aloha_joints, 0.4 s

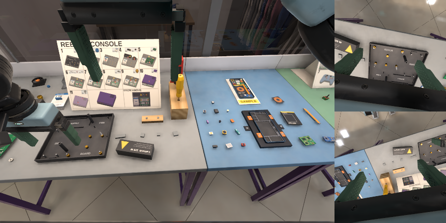R joints 130 0 -66 87 -70 114 -85, 361 49 395, 0 0 -100, 0 100 0, 110. L joints 119 70 -94 128 96 -91 58, 376 304 171, 0 -2 -100, -1 100 -2, 110. Torso joints 458. Base. Head 0 47. Camera 160 -1 524, 68 0 -74, 0 -100 0
[2.076, 1.216, -1.635, 2.227, 1.672, -1.583, 1.021, 1.00, 2.265, 0.009, -1.155, 1.513, -1.225, 1.990, -1.492, 1.00, 0.458, 0.000, 0.000, 0.000, 0.001, 0.829]

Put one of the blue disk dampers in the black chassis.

[2.075, 1.218, -1.635, 2.225, 1.672, -1.582, 1.017, 1.00, 2.265, 0.005, -1.156, 1.509, -1.227, 1.990, -1.493, 1.00, 0.458, 0.008, 0.023, 0.004, 0.001, 0.829]
